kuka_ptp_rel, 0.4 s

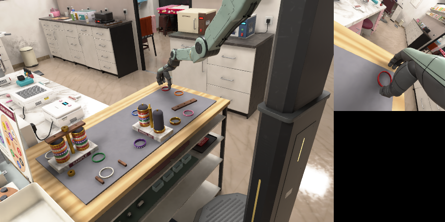R joints 11 37 38 15 -40 -23, 788 -83 44, 1 1 -100, 100 6 1, 77, tips 19 8 148, 27 104 150, 5 104 150, -16 105 146. Torso joints 803. Base. Camera -454 750 723, 71 -48 -51, -59 -80 -7

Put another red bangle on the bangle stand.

PTP_REL {A1 -0.04, A2 3.09, A3 -10.05, A4 1.87, A5 6.84, A6 -2.83}
GRIP(55.7)
SET_thumb({thumb_x 0.0, thumb_y 14.4, thumb_z 0.1})
SET_index({index_x 0.0, index_y -10.8, index_z 0.0})
SET_middle({middle_x 0.0, middle_y -11.6, middle_z 0.1})
SET_ring({ring_x 0.0, ring_y -10.9, ring_z 0.0})
